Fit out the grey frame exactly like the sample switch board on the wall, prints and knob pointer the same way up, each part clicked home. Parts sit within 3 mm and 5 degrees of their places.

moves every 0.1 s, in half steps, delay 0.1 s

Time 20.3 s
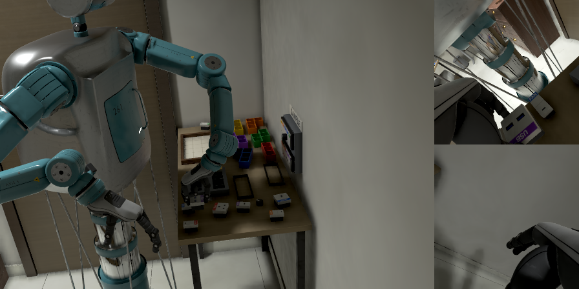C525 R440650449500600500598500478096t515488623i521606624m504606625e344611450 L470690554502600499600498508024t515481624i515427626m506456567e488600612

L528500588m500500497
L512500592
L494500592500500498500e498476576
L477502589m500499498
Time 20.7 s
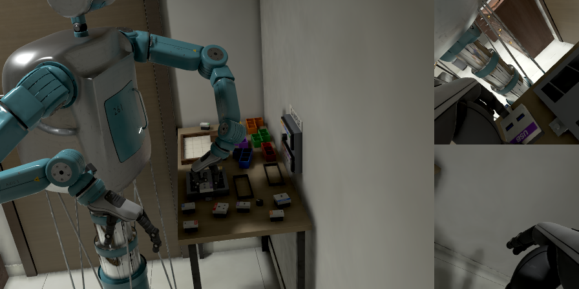C525 R440650449500600500598500478096t515488623i521606624m504606625e344611450 L475690573502600499600498508024t515481624i515427625m507456564e488597628

L461502584
L453502576
L459504556e481500553
L470508533e480512539
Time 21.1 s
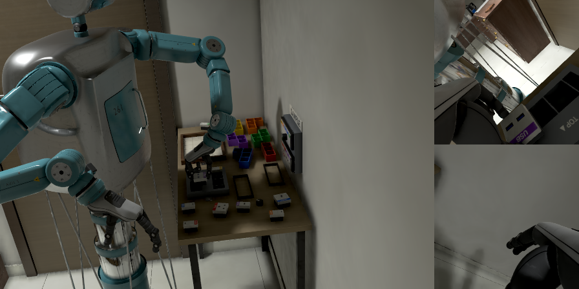C525 R440650449500600500598500478096t515488623i521606624m504606625e344611450 L466690591503600499600497508025t515481624i515427625m507455563e485594643

L485506516
L495502505
hold
hold
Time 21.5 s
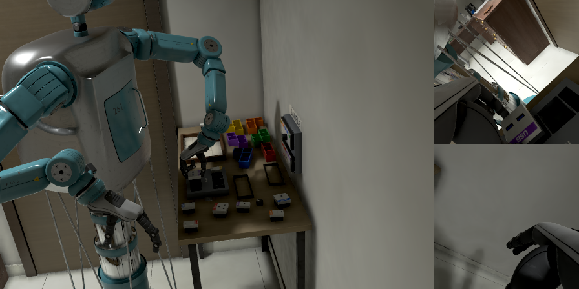C525 R440650449500600500598500478096t515488623i521606624m504606625e344611450 L463691594503600499600497508025t515481624i515427625m507455563e483596645

L502508500504498501500
L502516498507498505500
L500518498
L502514498
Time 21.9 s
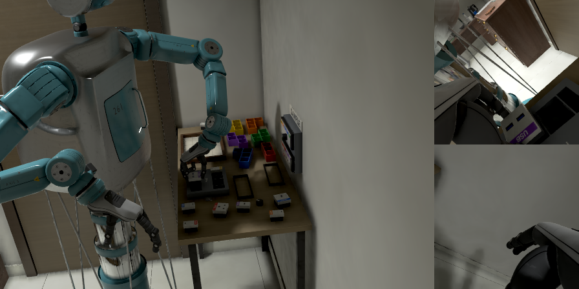C525 R440650449500600500598500478096t515488623i521606624m504606625e344611450 L464694594501600502600499508025t515481624i515427625m507455563e483598642

L500514500
L500514500
L500516500
L502520500
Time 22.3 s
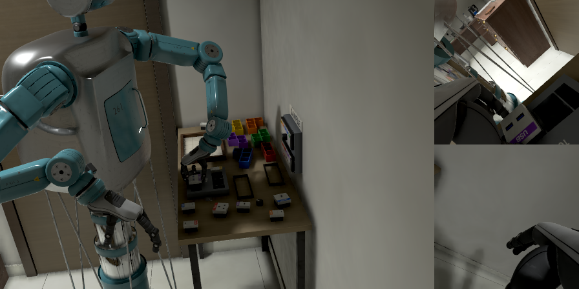C525 R440650449500600500598500478096t515488623i521606624m504606625e344611450 L464697594501600502600499509025t515481624i515427625m507455563e483600641

L500514500
hold
hold
Lt501484497i502514497
Lt500495499i500505499
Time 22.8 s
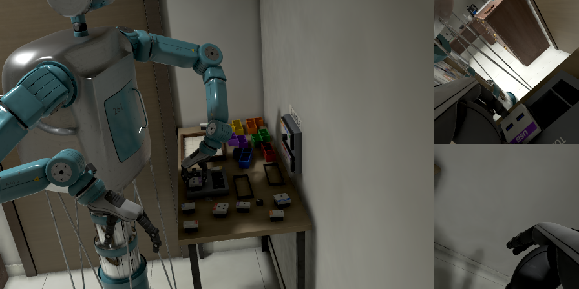C525 R440650449500600500598500478096t515488623i521606624m504606625e344611450 L464699594501600502600499508025t515481624i515427625m507455563e483601641

Lt500501500i500499500
Lt500501500i500499500
Lt500502500i500499500
Lt500502500i500498500
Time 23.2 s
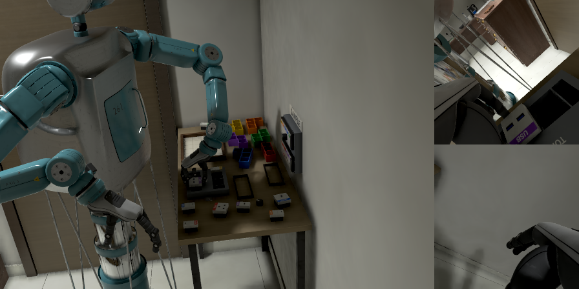C525 R440650449500600500598500478096t515488623i521606624m504606625e344611450 L464699594501600502600499508028t515484624i515425625m507455563e483601641

Lt500503500i500497500
hold
L500498500t500501500m500501505
L504482501500500498500t500499500m500502507
L511468506499500496500m500501509
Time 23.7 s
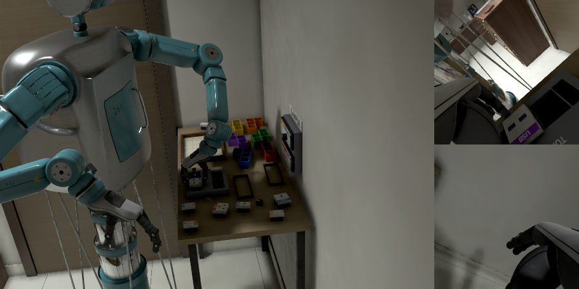C525 R440650449500600500598500478096t515488623i521606624m504606625e344611450 L464698594501600502600499508032t515486624i515422625m507456565e483600642

L530476514498500492500m500500506
L545492519497500488500m500499504
L534508513
L513518505m500500502
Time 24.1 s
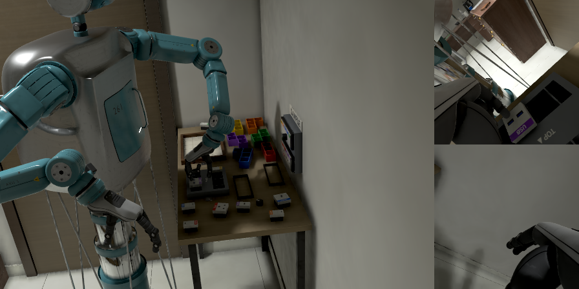C525 R440650449500600500598500478096t515488623i521606624m504606625e344611450 L471694596507600500599493509031t515485624i515422625m507456573e483597645

L504524501
L506526501
L507528503i499498501
hold
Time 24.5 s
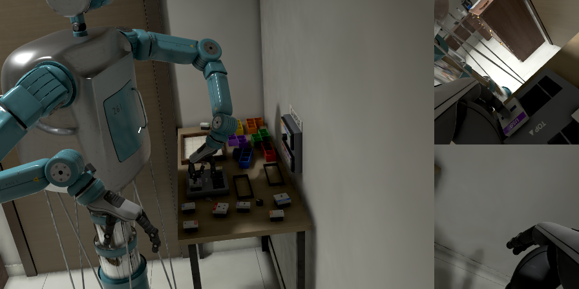C525 R439650448500600500598500478096t515488623i521606624m504606625e344611450 L471696597505600501600495508030t515485624i516423624m506457574e483598644

L504524501499500494500
L504524501
L504520501t500502500i499495501
L505496497i499494501
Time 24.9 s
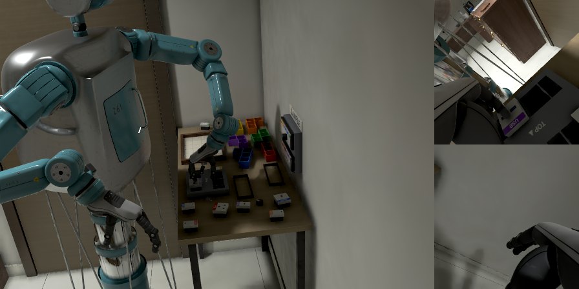C525 R440650449500600500598500478096t515488623i521606624m504606625e344611450 L471696597504600500600496508030t515485624i515423625m506457574e483598644

L503470487i499493501
L492458453499500496500i500497501
L486462419500502500500i501501500
L482478400500502502500
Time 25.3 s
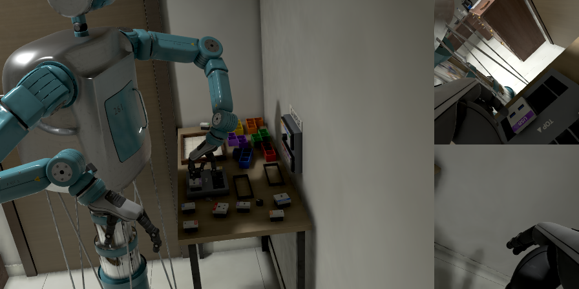C525 R440650449500600500598500478096t515488623i521606624m504606625e344611450 L471690590506600500599494508035t515487624i514417626m506457574e485596640

L485492395500502502500i500502499e519512412
L482500393499500504500e514516407
L482500393
L482500393498502502500
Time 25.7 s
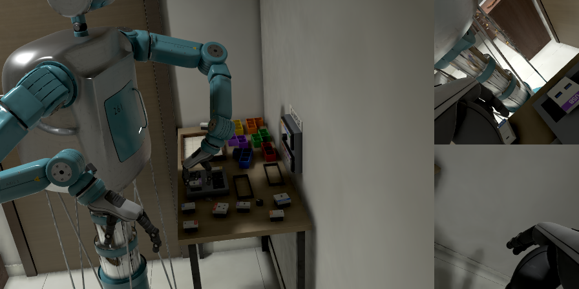C525 R440650449500600500598500478096t515488623i521606624m504606625e344611450 L467688567504600500600496507034t515487624i515419625m506457574e488599620

L482500393498502502500
L482502393498502502500
L484506399
L488514427500500502500
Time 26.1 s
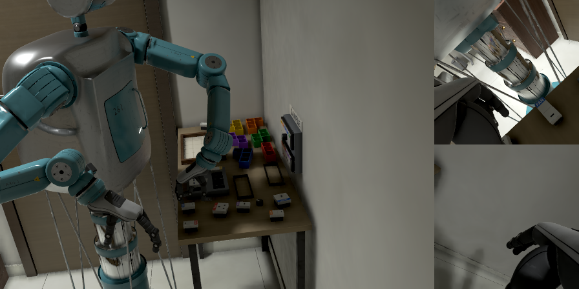C525 R440650449500600500598500478096t515488623i521606624m504606625e344611450 L464689544502600500600498506034t515487624i515419625m506457574e485604599

L493520459
L498514484
hold
hold
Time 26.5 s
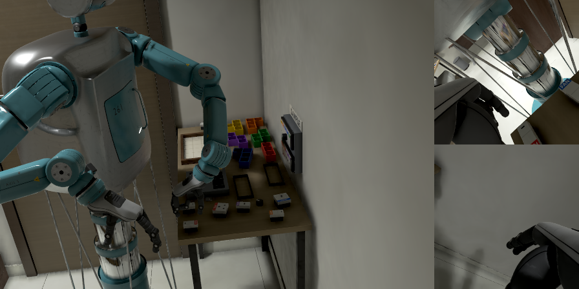C525 R440650449500600500598500478096t515488623i521606624m504606625e344611450 L462691536501600500600499506034t515487624i515419625m506457574e482607593

L500502500
hold
L500504500
L500524502500502500500
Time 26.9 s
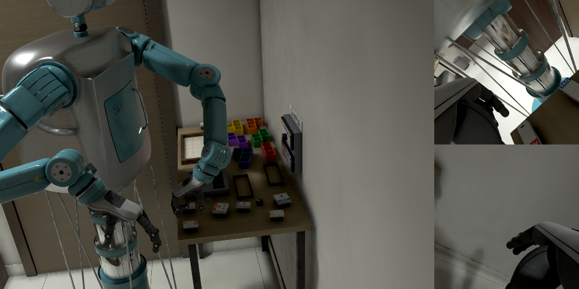C525 R440650449500600500598500478096t515488623i521606624m504606625e344611450 L462692536501600500600499506034t515487624i515419625m506457574e482607593

L501544504
L501544504e479536497
L500534502e480532500
L500522500e484522502
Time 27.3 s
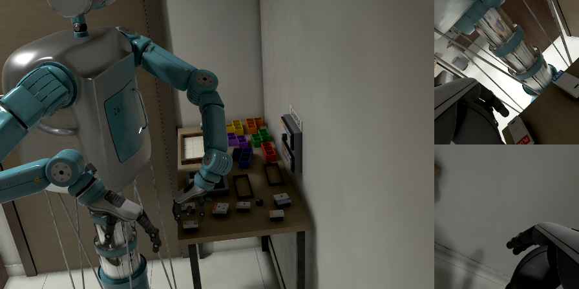C525 R440650449500600500598500478096t515488623i521606624m504606625e344611450 L462700536501600500600499505034t515487624i515419625m506457574e477614592

L500514500e490514500
Le496508501
L500502500
hold
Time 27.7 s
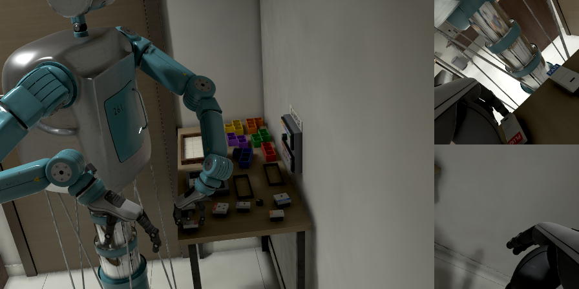C525 R440650449500600500598500478096t515488623i521606624m504606625e344611450 L462702536501600500600499505034t515487624i515419625m506457574e476616592

hold
Lt500495500i500505500
hold
Li500505500
Lt500496500i500505500
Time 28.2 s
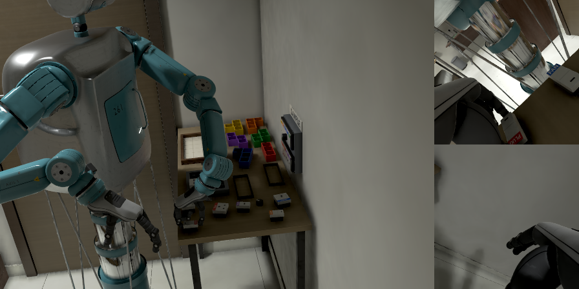C525 R440650449500600500598500478096t515488623i521606624m504606625e344611450 L462702536501600500600499505027t515483624i515424625m507457574e476616592

Lt500496500i500505500
Lt500498500i501502500
Lt500491499i501509499m500500498
Lt501483497i502516497m500500497
L500482502t501481496i502519496m500500497
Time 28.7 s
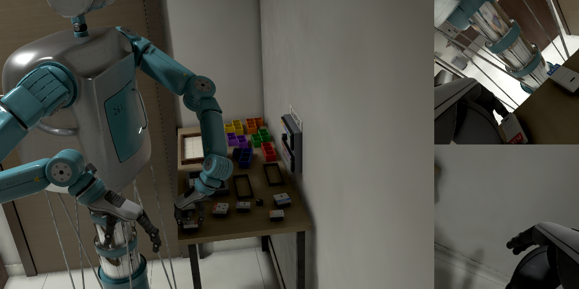C525 R440650449500600500598500478096t515488623i521606624m504606625e344611450 L462702536501600500600499505025t515481625i515426625m507457573e476616592

L501446504t502479495i503520495m500500497
L511434520m500500497
L526452552i502521495m500500497
L536476580500500500500m500500497
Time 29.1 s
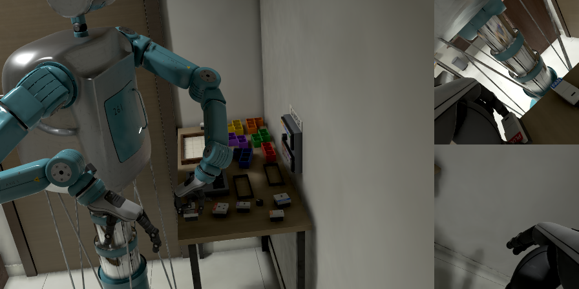C525 R440650448500600500598500478096t515488623i521606624m504606625e344611450 L465691542502600500600498505024t515480624i516426625m507457569e483609600

L539490594
L537498600500498500500m500500497
L529500604
L519500606m500500497
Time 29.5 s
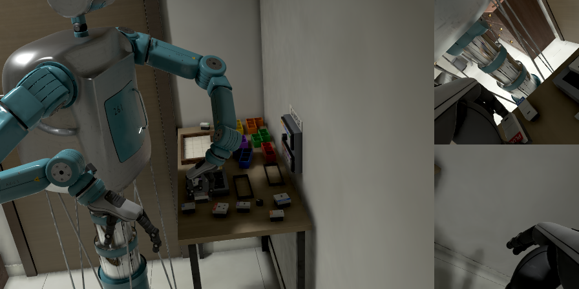C525 R440650449500600500598500478096t515488623i521606624m504606625e344611450 L473690563502600499600498506024t515480624i515426625m507456566e486605620

L511502606
L503502606500498500500
L493502606m500499499
L485500606
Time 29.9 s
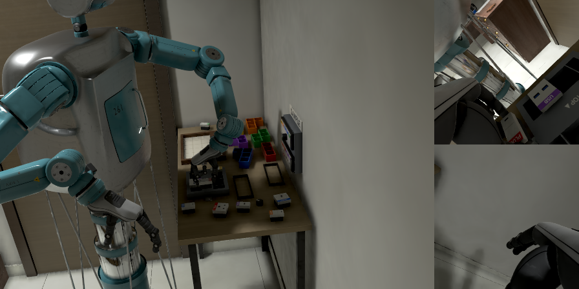C525 R440650449500600500598500478096t515488623i521606624m504606625e344611450 L473690586502600499600498507024t515480624i515426625m507456564e483601640

L476500604502500500500
L465502602e464474580
L459502599502498500500
L461504582
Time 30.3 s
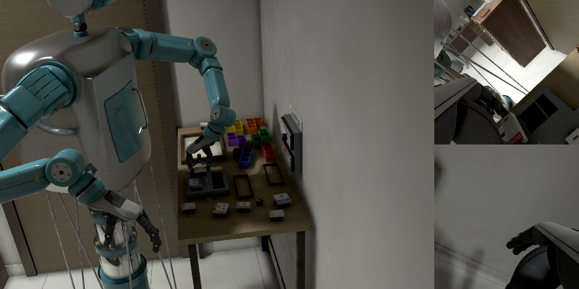C525 R440650449500600500598500478096t515488623i521606624m504606625e344611450 L466690609503600500600497508024t515480624i515426625m507456563e475596658

L469510556500500500500
L483510533
L492504512
hold
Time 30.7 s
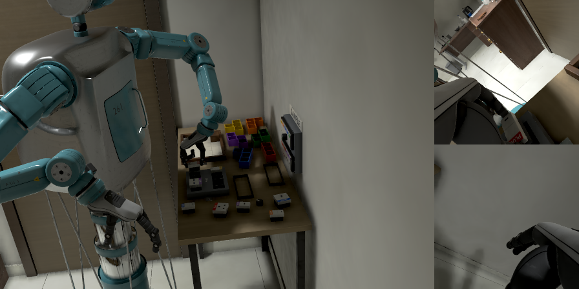C525 R440650449500600500598500478096t515488623i521606624m504606625e344611450 L462692617503600499600497508024t515480624i515426625m507456563e470595665

L500500500
hold
L502504500
L502512502500502502500
L502516502501502504500
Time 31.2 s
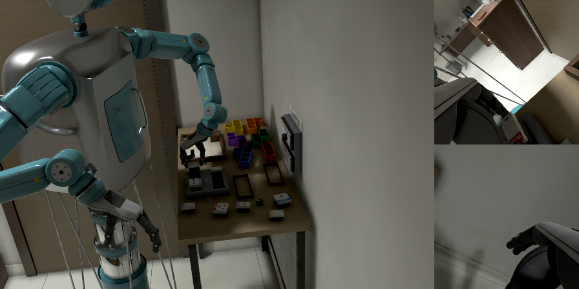C525 R440650449500600500598500478096t515488623i521606624m504606625e344611450 L462693617502600500600498507024t515480624i515426625m507456563e471596664

L502514500
L502512500
L500514500
L500516500
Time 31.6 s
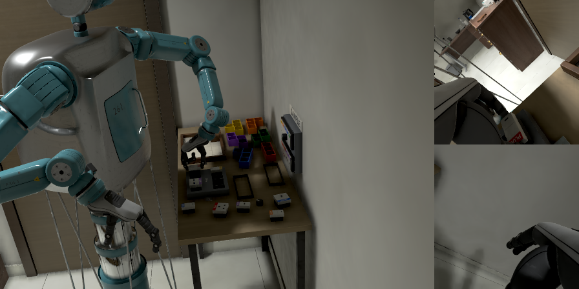C525 R440650449500600500598500478096t515488623i521606624m504606625e344611450 L462696617501600500600499507024t515480624i515426625m507456563e471598662

L500518500
L500516500
hold
hold
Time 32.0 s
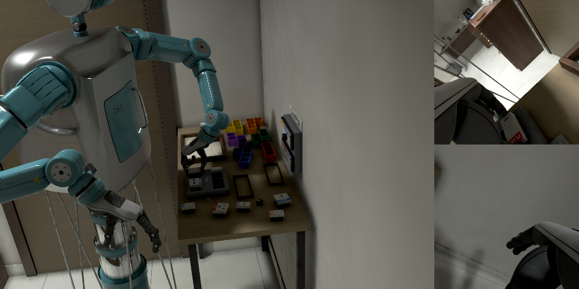C525 R440650449500600500598500478096t515488623i521606624m504606625e344611450 L462699617501600500600499507024t515480624i515426625m507456563e472600661

hold
Lt500490498i501511498
Lt500499500i500500501
Lt500501500i500499500
Lt500501500i500499500
Lt500502500i500499499
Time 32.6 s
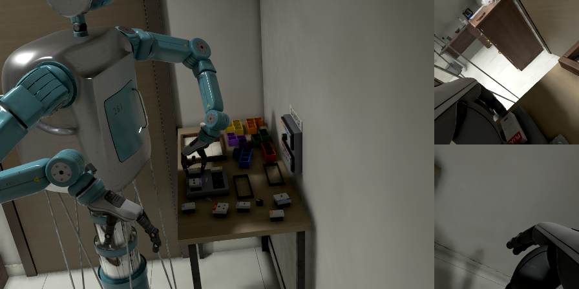C525 R440650449500600500598500478096t515488623i521606624m504606625e344611450 L462699617501600500600499507027t515482624i514424626m507456563e472600661

Lt500503500i500498500
Li500497500
Li500498500m500500501
L502488500500500498500m500501505
L506468501i501500500m500502507
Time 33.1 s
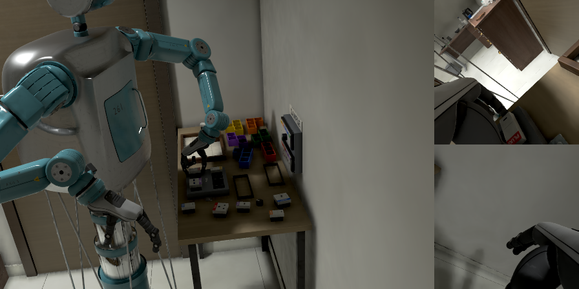C525 R440650449500600500598500478096t515488623i521606624m504606625e344611450 L462699617501600500600499507031t515485624i514421625m507456564e472599661

L520466500501500494500m500501507
L541482499500500490500m500500506
L541502499500500492500
L525516501
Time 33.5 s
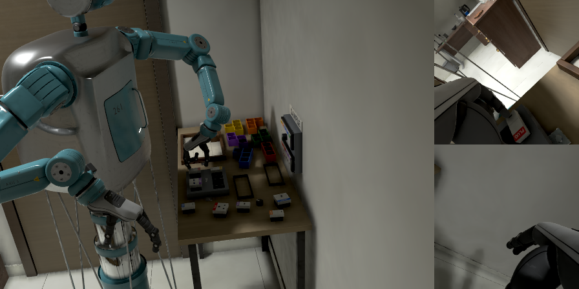C525 R440650449500600500598500478096t515488623i521606624m504606625e344611450 L468694617507600500600493507031t515485624i515421625m507457572e472596663

L508524500
L506534501i500502500
L509536502
Li500504501
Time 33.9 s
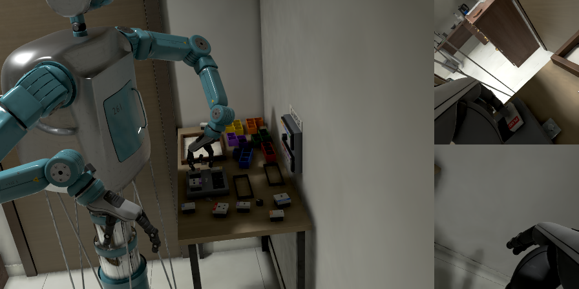C525 R439650448500600500598500478096t515488623i521606624m504606625e344611450 L470696617505600500600495507031t515485624i515420625m507457573e473598660

hold
hold
L506498499t500502500i501501501m500500501
L504472489504498491500e505478505
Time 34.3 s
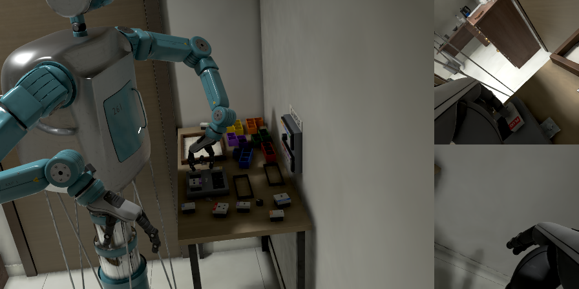C525 R439650448500600500598500478096t515488623i521606624m504606625e344611450 L470696617504600500600496507031t515485624i515420625m507457574e473598661

L492458457509498496500i500499501e522480481
L485460421512498499500i500498500e536494451
L480478402513498503500e545510425
L481492396513496505500
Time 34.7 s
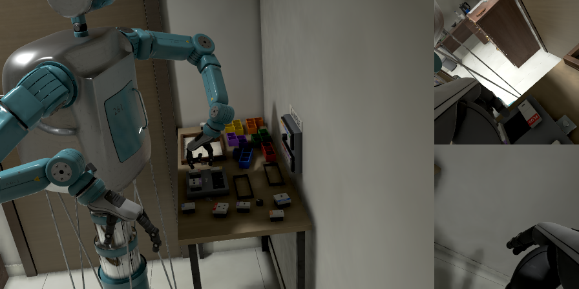C525 R440650449500600500598500478096t515488623i521606624m504606625e344611450 L468689605506600507600494508033t515487624i515420626m507457574e480596651

L481500396515496505500
L481500394515498505500
L481500394513498503500
L479500394513496503500
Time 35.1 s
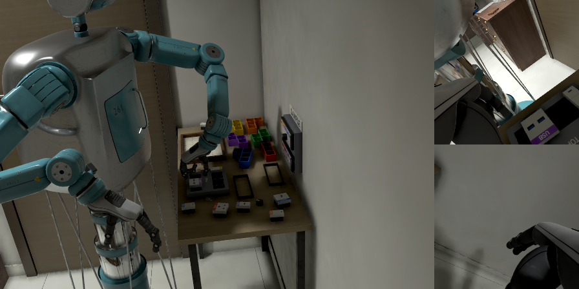C525 R440650449500600500598500478096t515488623i521606624m504606625e344611450 L464688583502598519600496509033t515487624i515419626m507457574e486602628

L481504396511496504500
L482508402511498504500
L486514429509500504500
L491520459
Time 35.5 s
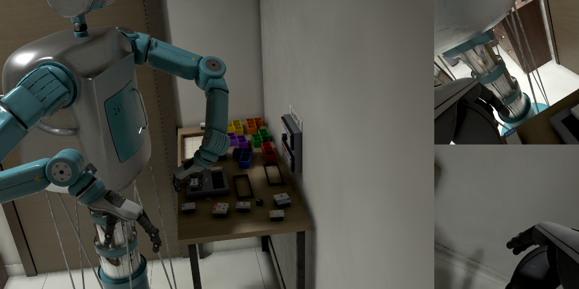C525 R440650449500600500598500478096t515488623i521606624m504606625e344611450 L460689562499596528599498511033t515487624i515419626m507457574e484608606

L497516484
hold
L502502500500498500500
hold
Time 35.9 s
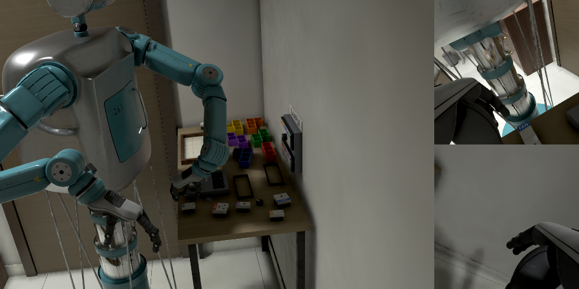C525 R440650449500600500598500478096t515488623i521606624m504606625e344611450 L459692559498596529599499510033t515487624i515419626m507457574e483610603

L500500500
L499502504
L499522515500502498500
L497542525
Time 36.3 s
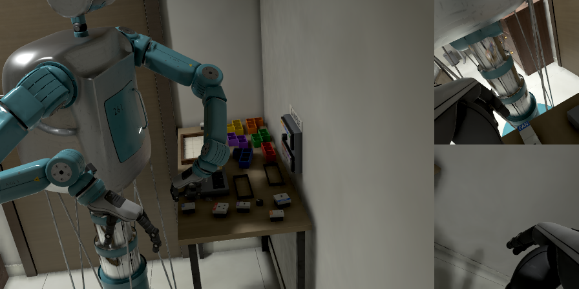C525 R440650449500600500598500478096t515488623i521606624m504606625e344611450 L459692559498596529599499511033t515487624i515419626m507457574e483610604

L498542519
L499532506
L500522500
L500514500
